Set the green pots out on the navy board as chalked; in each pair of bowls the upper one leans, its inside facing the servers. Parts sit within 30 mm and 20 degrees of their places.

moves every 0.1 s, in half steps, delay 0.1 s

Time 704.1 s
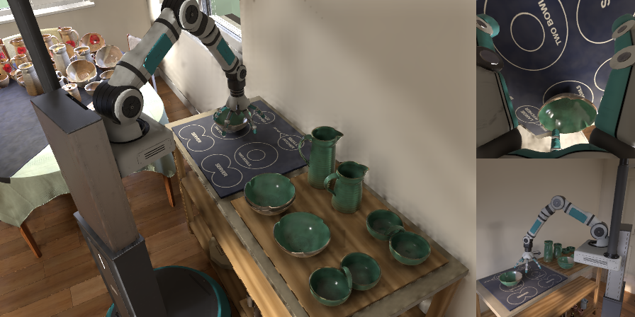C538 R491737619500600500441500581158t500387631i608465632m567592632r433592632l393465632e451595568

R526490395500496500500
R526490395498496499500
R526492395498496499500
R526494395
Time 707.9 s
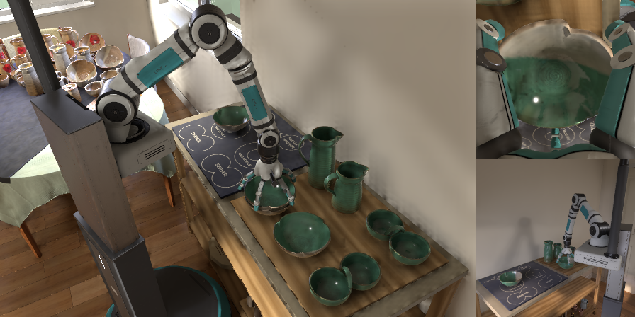C538 R517747518500600499431500572158t500392634i602467635m563587635r437587635l399467635e477591515

Rt500503503i496502504m497496504r503496504l504501504
Rt500507505i493503506m495493506r505493506l507502506
Rt500510508i490503508m494491508r506491508l510503508
Rt500511508i495501504m494491508r506491508l502501502
Rt500503501i492502504m497496502r503496502l508503504
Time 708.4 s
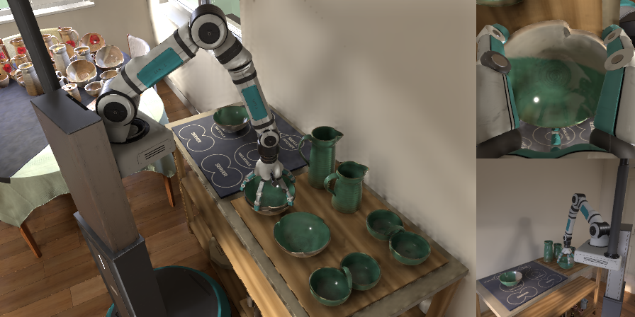C538 R517747518500600499431500572158t500396639i599469639m559582640r441582640l402468639e477591515

Rt500515505i474508509m486481507r514481507l527508509
Rt500527508i456514511m475465509r525465509l545514511
R498500499t500532510i449516511m471460509r528460509l551517511
R496488499t500532510l549517510
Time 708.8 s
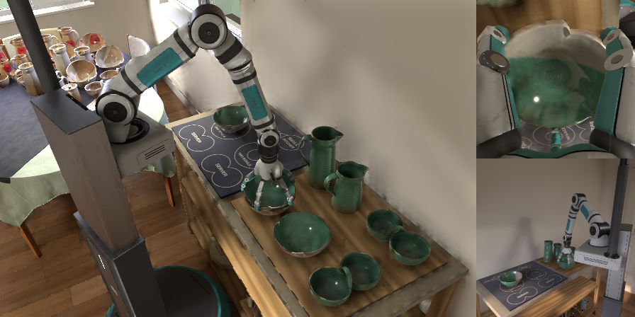C538 R517747518500600499431501572158t500398639i597469639m557579641r443579641l405468640e477591515

R496474499i449516511
R498454499
R498442499i449515510
R500442500
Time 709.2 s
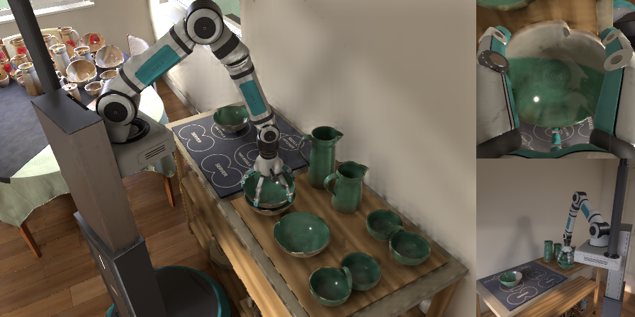C538 R517741518500600499431500572158t500398639i597469640m557579641r444579641l405468640e474587515

R498454499
R498472499
hold
R500496500
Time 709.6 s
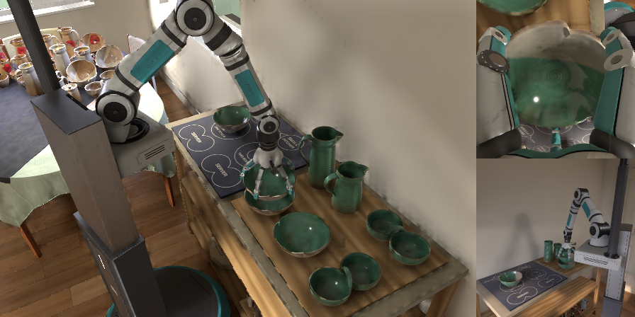C538 R516733518500600499431500572158t500398639i597469639m557579641r444579641l405468640e469581515

Rm473461509r525461509
hold
hold
R496478513
R494464534i448514510
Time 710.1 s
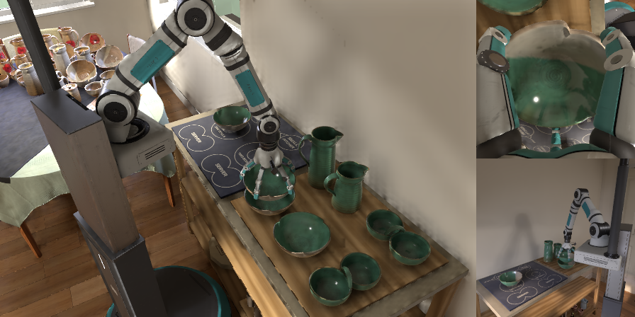C538 R517734518500600500431500572158t500398639i597469639m557579641r444579641l405468640e469581515

R493464563
R490478587500498500500
R490490601
R489498603
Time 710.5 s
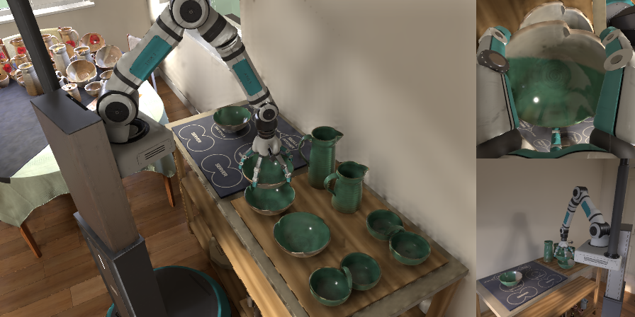C538 R516728531500600499431501572158t500398639i596469639m557579641r444579641l405468640e465578521

R490504601503500499500
R488508601503498499500
R488512601
R490514601t501532509i448514510m474461509r524461509
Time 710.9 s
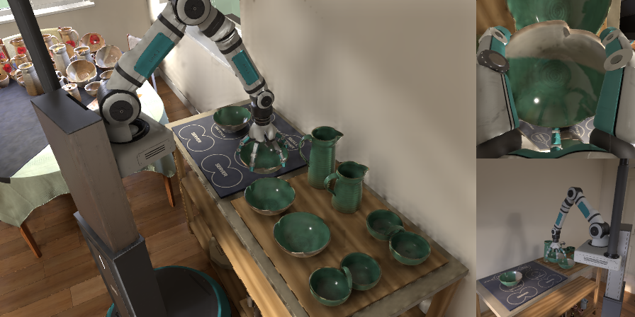C538 R514729551500600499430501572158t500398639i596469639m557579641r444579641l405468640e463580534

R490518600
R490522600
R491526598
R489528595503498499500
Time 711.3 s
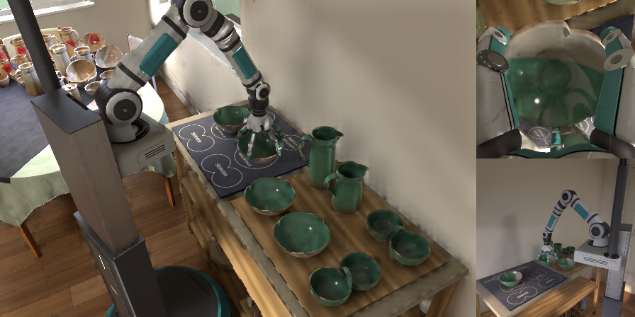C538 R511734576500600499430501571158t500398639i596469639m558579641r444579641l405468640e463587546

R489534591
R491538583
R496542561
R496542539
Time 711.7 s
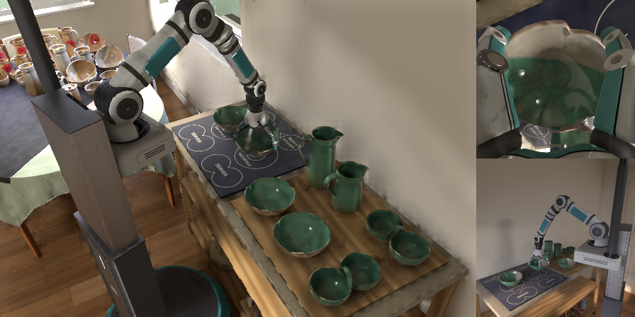C538 R509743596501600500429501571158t500398639i596469639m558579641r444579641l405468640e463597558

R497536518t501532510i447513510m474460509r523461509l549516510
R499524504t501532510
R501510496t501532510
R501500496t501532510m475461509
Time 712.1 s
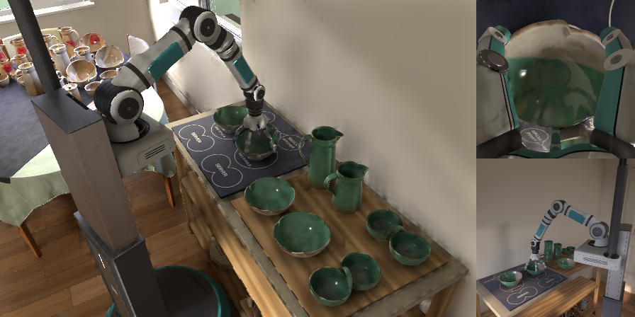C538 R509751602501600500429500571158t500398639i596469639m558578641r444579641l405468640e464605563

Rt501532510
Rt501532510
R499500496t501524509i460510511m481471509r517471509l537512511
R499502496t500508504i487503506m494490505r506491505l512504506
R499504496t500500499i501500500m500501500r500501500l499500500
Rt500500499
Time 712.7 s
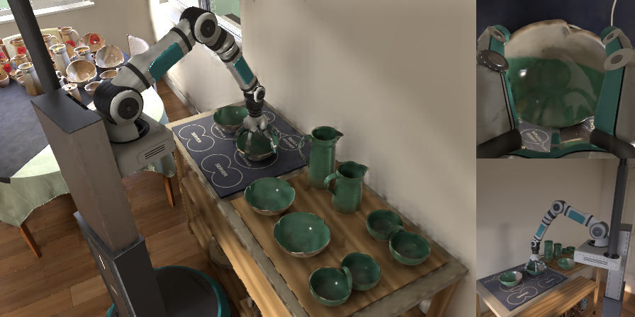C538 R509752602501600500429501571158t500397638i597468639m558579641r443579641l404468640e465605563

R499504496t500500499i500500499m500500499r500500499l500500499
Rt500499500i500500499m500499500r500499500
Rt500498498i501499498m501501498r499501498l499500498
Rt500493495i506498495m505506495r495506495l494498495
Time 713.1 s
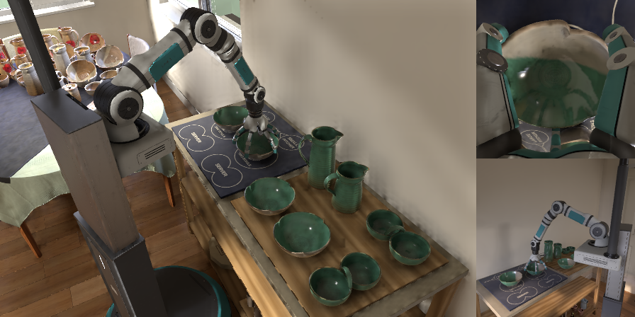C538 R509752602501600500429501571158t500395637i599468637m559581639r442582639l402467638e465606563

Ri507497495m507509493r493509493l491498494
Rt500497498i504498497m505507495r493509494l493498496
Rt500501501i501500500m502503498r497504498l497500499
Ri499501501r500499500l500501500
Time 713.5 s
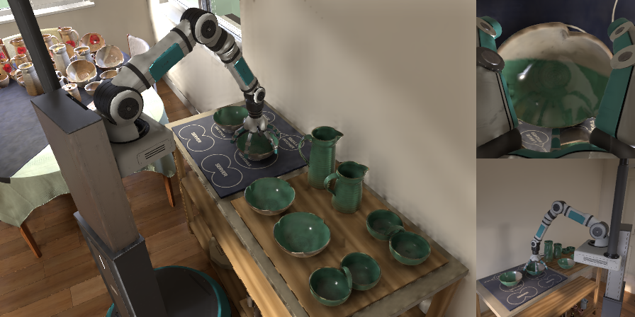C538 R509753602501600500429500571158t500389632i604466634m565588634r435590633l395466634e465606563

R501498498m499499501r502497502l502501501
Rt500501501
Rr501499501
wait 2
R499476496t500497497i504498498m502503498r498503498l496499498
R499456496t500496496i504498497m503504497r497504497l495498497
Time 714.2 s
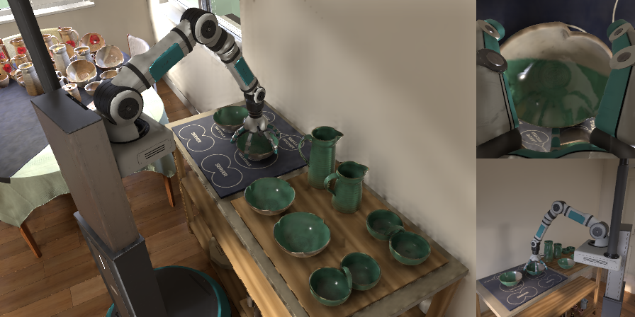C538 R509752602501600500429500571158t500392634i603467635m564588635r436588635l397467634e465606563

R501446498
R499452497l498499499
R500470500
hold
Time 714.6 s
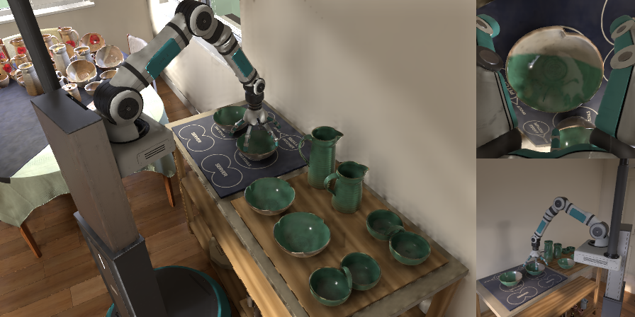C538 R509742602501600501429500571158t500388631i606465633m566591632r434592632l392465632e462599561

hold
hold
hold
Rt500503503i502499499m498498502r502497502l499500500
Rt500510509i504499498m494492508r506492508l498499499
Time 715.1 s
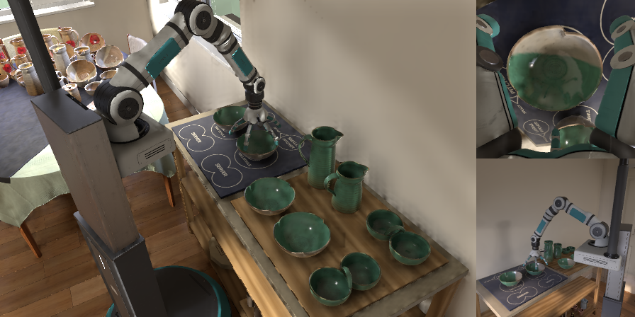C538 R509742602501600500429500571158t500388631i606465633m566591632r434592632l392465632e462598560

Rt500518513i505499497m489486512r510485512l497499498
Rt500519513i502500500m488484513r511484513l497499498
Ri500500501l497499498
Ri501500500r505493504
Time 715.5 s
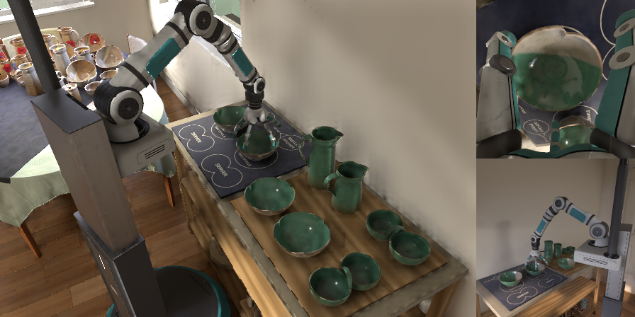C538 R509742602501600500429500571158t500406644i611464630m556578644r443578644l389464630e462598560

Ri502499499
hold
R498496493t500502500m499498500r501498500
R494490473500504500500t500505500m497495500r503496500
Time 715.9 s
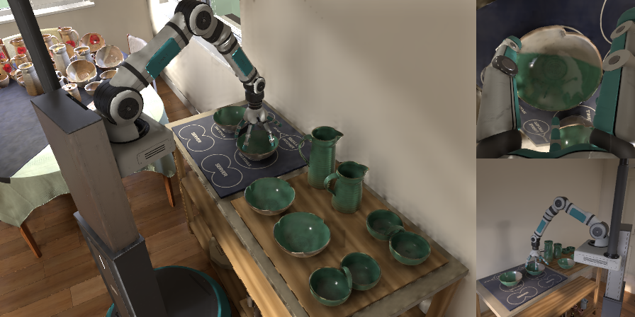C538 R509742602501600500429500571158t500410647i612463630m553573647r447573646l387463629e462598560

R487484446500510500500t500508500m495493500r505493500
R483482419500518500500t500510500m494492500r506492500
R481486400500524500500t500510500m494492500r506492500
R484488390499526502500t500508500m494492500r507491500
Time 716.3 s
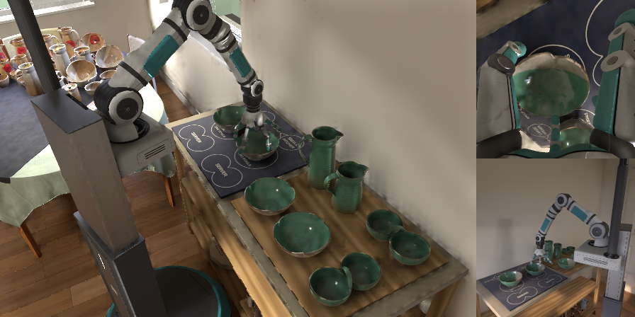C538 R506739589501600500437500577144t500420647i611464631m547565647r453564647l387463629e462592555

R489490388499526502500t500506500m494492499r507491500
R495492388500526500500t500505499m494492499r507491500
R499494387500528500500t500506500m494492500r507491500
R508494387500528500500t500507500m494491500r507491500
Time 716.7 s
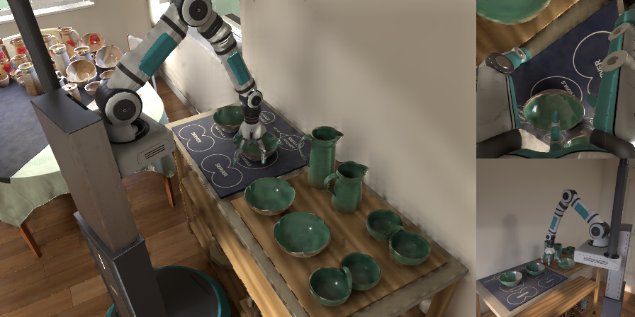C538 R505737565501600501453500588122t500428647i611464631m540555646r461554647l387463629e463585544

R514494387499528502500t500508500m493491500r507490500
R522494389497528501500t500508500m493491500r507490500
R529496392498530499500t500508500m493491500r507490500
R536498396500530500500t500508500m493490500r507490500
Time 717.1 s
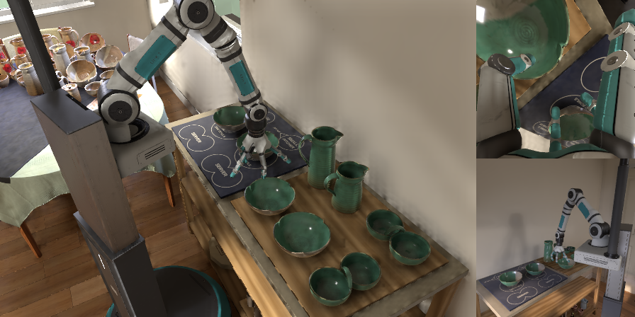C538 R508737541500600501473499596098t500438647i611464631m532545647r469543647l387463629e466582530

R544498398500528500500t500508500m493490500r507490500
R552498401498528499500t500509500m493490500r507490500
R557500405498528499500t500510500m493490500r507490500
R562500408498528499500t500511500m493490500r507490500
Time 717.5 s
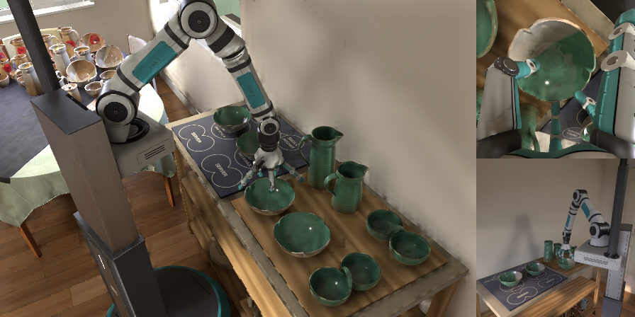C538 R519736519500600501495499600073t500448647i611464631m524534647r477532647l387463629e471583516

R567502412498526499500t500511500m493490500r503496500
R572504417498526499500t500511500m497495500r503496500
R572506424500526500500t500511500m497495500r503497500
R566506437500522500500t500511500
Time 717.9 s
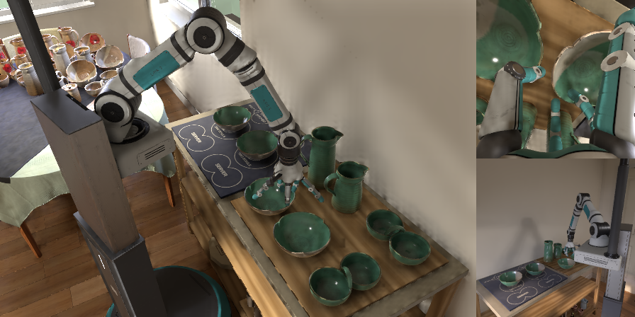C538 R534738501500600500515500599051t500461647i611464631m518525647r482525647l387463629e476590505

R556508448498516499500t500503499m497497499r502497499
R540510464498512499500t500512495i499500501m493490495r507490495l504502504
R525512479499508497500t500502500i501500498m499500500r500499500l500500501
R509506490t500503499m499498499r501498499
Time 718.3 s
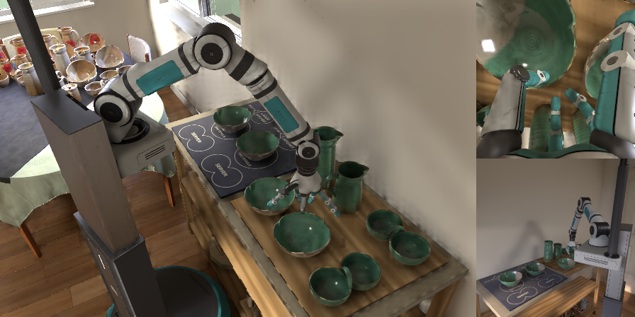C538 R545740491499600500527500596033t500472644i611464631m514519645r486519645l388464630e481598499

Rt500507497i499500501m497495497r503495497l503501502
R497496501500500500500t500500501i503499497m502503501r498503501l500500499
R497498501t500501500i503499497m500501500r500500501l499500499
Rt500504499i500500499m498498499r502498499l499500499
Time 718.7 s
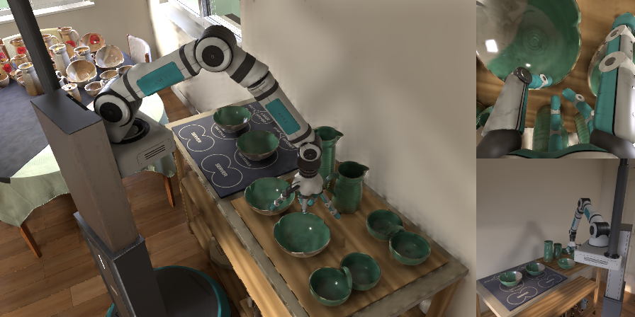C538 R546741490499600500527500596030t500475644i609464632m513518644r487518644l392465634e482600499

Rt500498502i504499496m502503502r498503502l494498494
Ri504499496l496499496
R496498501i504499497l494498494
R495498503i504499496l496499496
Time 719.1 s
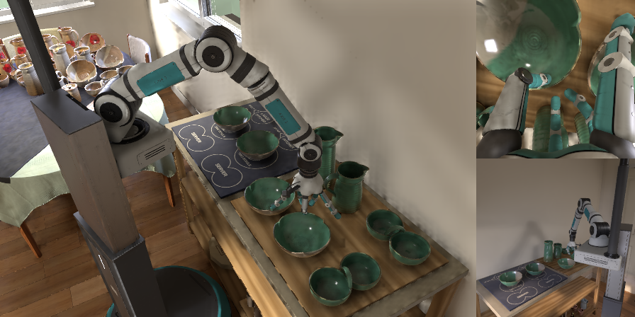C538 R546741490500600500527500596035t500474646i609465633m515521646r485521646l391465633e482600499

Rm501501500
hold
hold
R497514501t500504500m498497500r502497500
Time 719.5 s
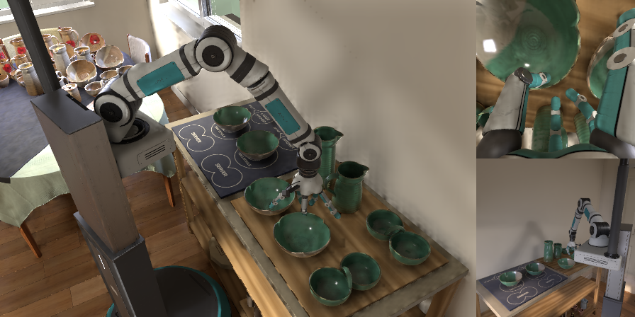C538 R546741490500600500527500596038t500473647i612464630m516522647r484522647l391465633e482600499

R497532501t500505498m498497499r502497498
R497540501501502498500t500513494i497501503m493491495r507490495l499499499
R497538501t500502500i501500500m499499500r501498500l496498496
R496532501t500503499i499500501m498497499r502497499l497499497
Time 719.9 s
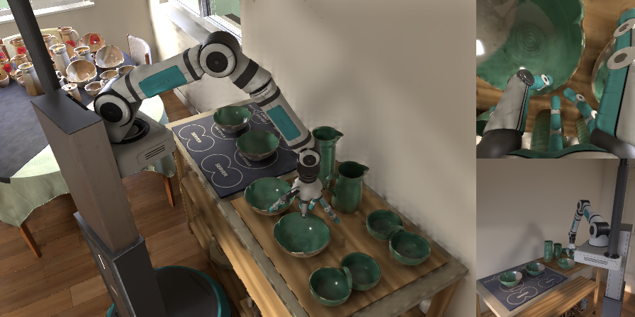C538 R546748490500600500528500596024t500481644i612464630m512517644r488516644l391465633e484604499

R496524499t500508496i495501504m495493496r505494496l500500499
R498512499t500497501i501500499m502502501r499502501l497499497
Rt500495503m502503502
Rm504505504l496499497
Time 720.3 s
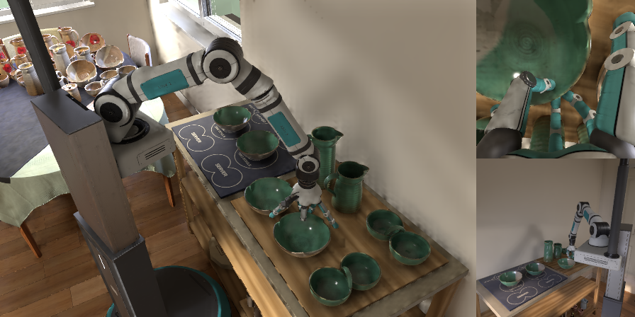C538 R546752490500600500528499596019t500483643i610464631m511515644r490514644l392465634e485608498

Rl496499496
Rt500501501m500500501r500500501
Rt500505500m498497500r502497501
Rm497496500
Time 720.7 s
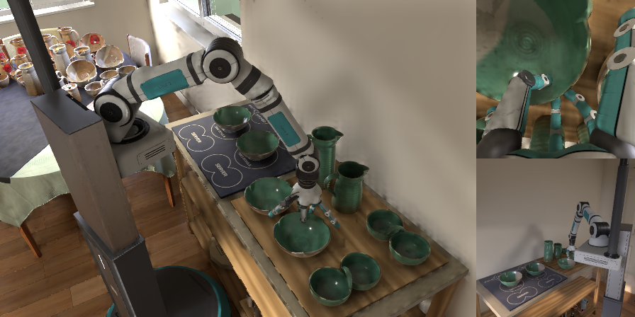C538 R546752490500600500528500596028t500478647i613464629m513518647r487518646l388464630e485608498

Rt500506500m497496500r503496500
Rt500505500m497496500r503495500
Rt500505500m497496500r503495500
Rt500506500m497496500r503495500
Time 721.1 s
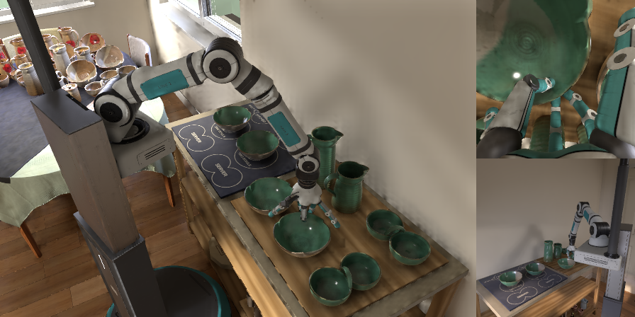C538 R546752490500600500528500596016t500485647i613464629m510514647r490513647l388464629e485608498

Rt500505500m497495500r504495500
Rt500505500m497495500r504495500
Rt500500499m496495499r504495499
Rm496495500r501499499
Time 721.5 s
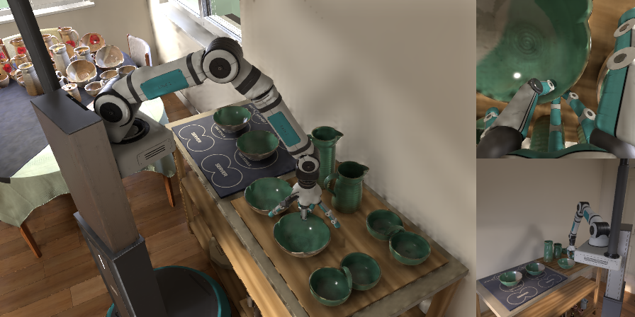C538 R546752490500600500528500596007t500489648i613464629m507509648r493509648l388464629e485608498

Rm495494501
Rt500509496i499500501m495494497r506493495l501500501
Rt500520488i495501504m490487487r512484488l504501503
Rt500529480i494502505m484481478r518477480l506502505
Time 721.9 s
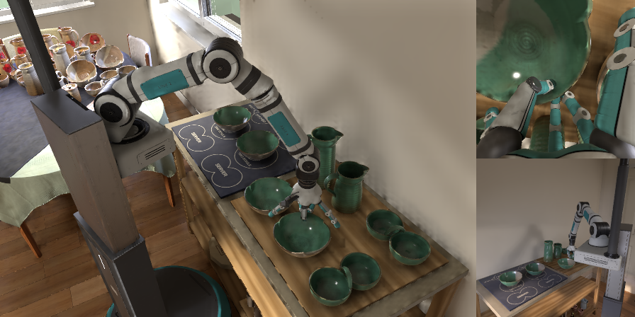C538 R546752490500600500528500596004t500489647i613464629m506506649r493508648l388464629e485608498

Rt500529478i494502505m483479476r518476478l506502505
R497494501t500526480i494502505l506502505
R497480501i494502505r517475478l506502505
R498464499i494502504m482478478l506502504
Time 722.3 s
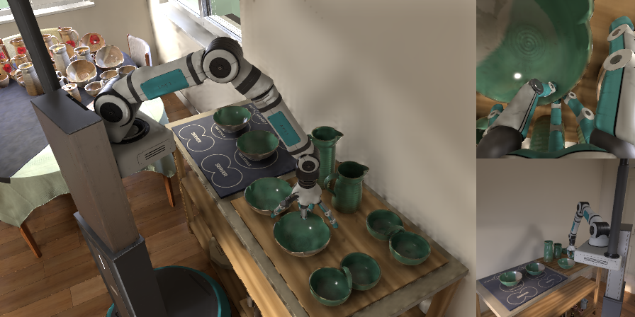C538 R546752490500600500528500596001t500493645i606466634m506507647r495508647l394466634e485608498

R498442499i494502504l506502504
R497426501500500500500i493502504m482479479l506502504
R497412501i493502504l507502504
R497408501t500527479i493502504m482481481l507502504
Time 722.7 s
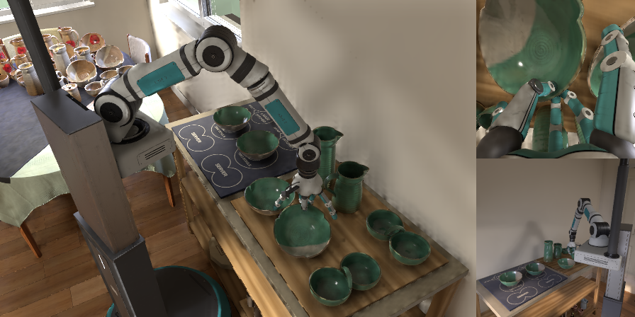C538 R546739490501600500528500596000t500491646i598468640m506505646r496506646l402468640e482600499

R498420499t501529477i494502503m483481481r516478480l507502504
R498442499i495502503r516479481l505502503
R498468499i496501502l504501502
R498486499
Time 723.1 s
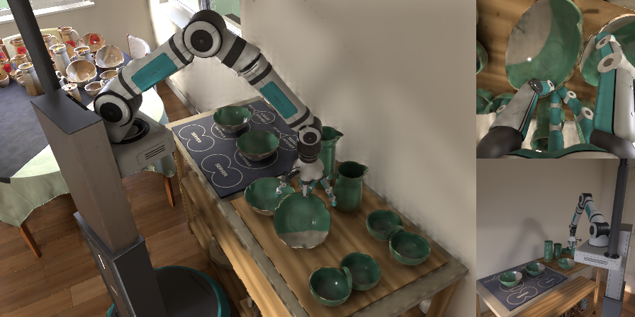C538 R546725490501600501528499596000t500489647i591471644m506503645r496505646l409470644e475590500

hold
hold
hold
hold
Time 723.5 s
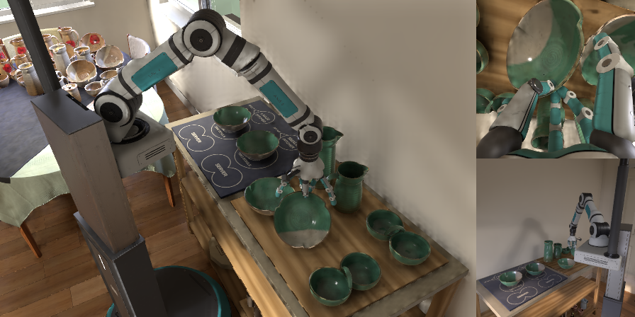C538 R546725490500600501528499596000t500489647i590471645m506503645r496505646l411471645e475589500

R494470506497500501500
R488444517497502501500
R479430540497510501500
R468432563497514503500
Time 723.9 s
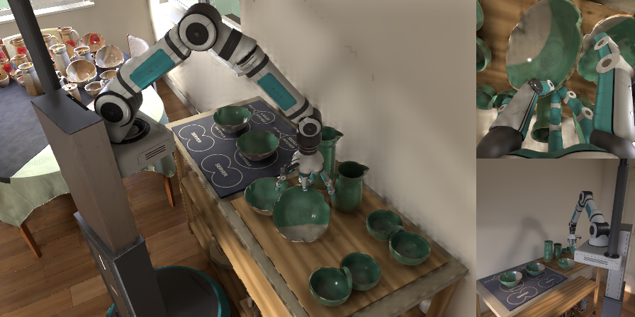C538 R545718493500600500529500596000t500489647i590471645m506503645r496505646l411471645e472585501

R461444584497518503500
R460458594497520503500
R461470599496522505500
R463478599496522505500
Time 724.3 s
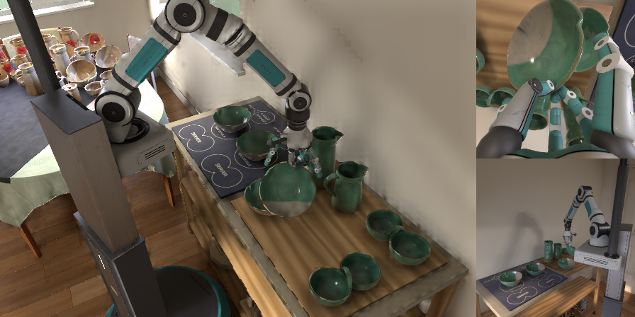C538 R537708511498600499543502590000t500489648i590471645m506503645r496505646l411471645e464576509

R467484601497522503500
R470490604499522504500
R472494604499524504500
R476496606497524503500
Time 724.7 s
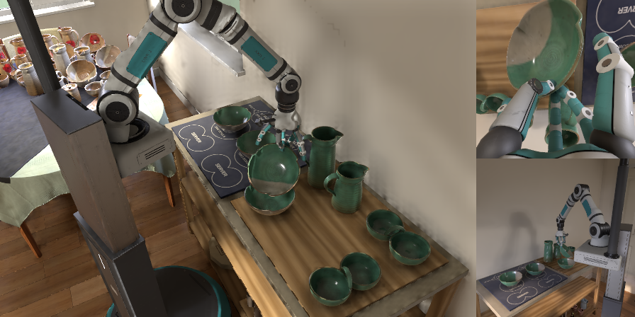C538 R531706534496600497557505582000t500489647i590471645m506503645r496505646l411471645e460573519

R480498607497522503500
R484502606496522505500
R488506605496524505500
R490506606497524503500
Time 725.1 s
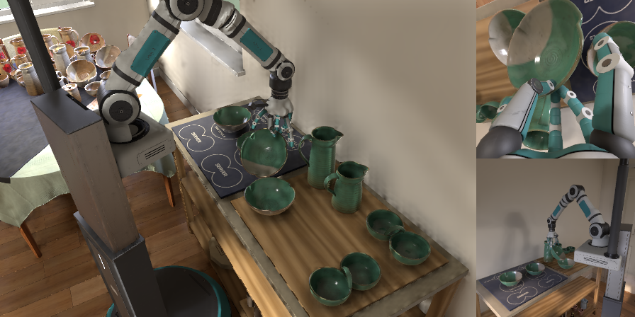C538 R527707557493600496571508570000t500489648i590471645m506503645r496505646l411471645e460576530

R494508607497522503500
R497510606497522503500
R501512605497522503500
R505514604497522503500
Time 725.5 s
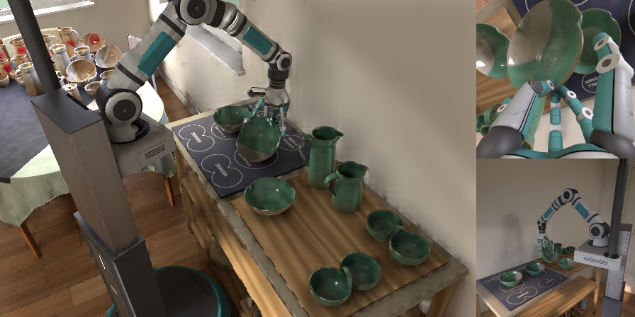C538 R526709581491599494581511557000t500489648i590471645m506503645r496505646l411471645e462583542

R508516601497522503500
R510518597497520503500
R509518585497518501500
R509520566497514501500
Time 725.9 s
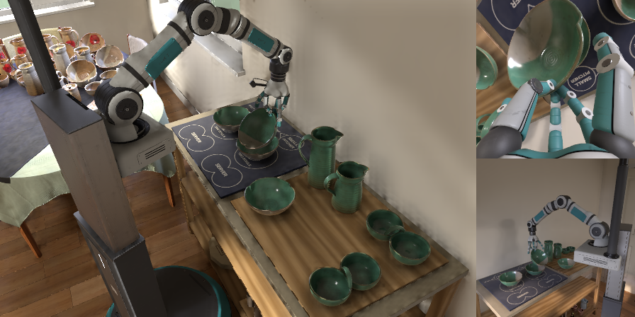C538 R528714603488599493589514543000t500489648i590471645m506503645r496505646l411471645e465595554

R507532538499508502500
R504546514
R504552501
R504552499
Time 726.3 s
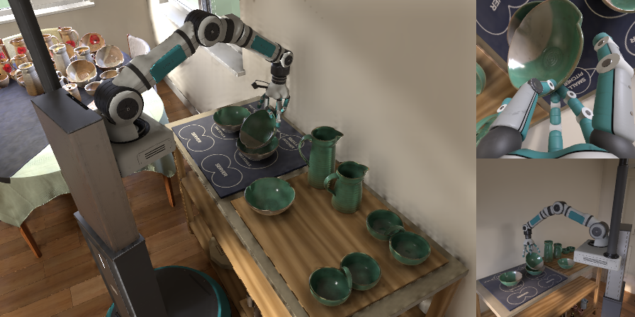C538 R529723611487599493591514538000t500489648i590471645m506503645r496505646l411471645e468607560

R504542499
R503528499
R501512498
hold
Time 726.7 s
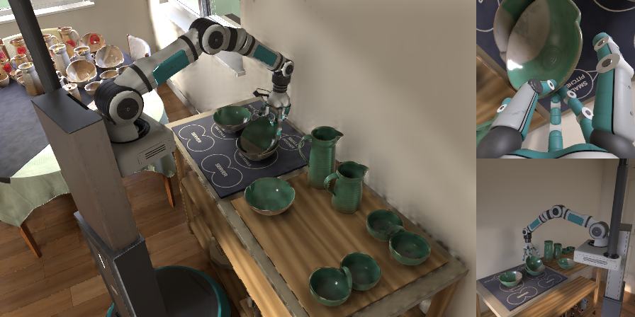C538 R530732611487599493591514538000t500489647i590471645m507503645r496505646l411471645e470614562

hold
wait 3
R499496496
R500496494
hold
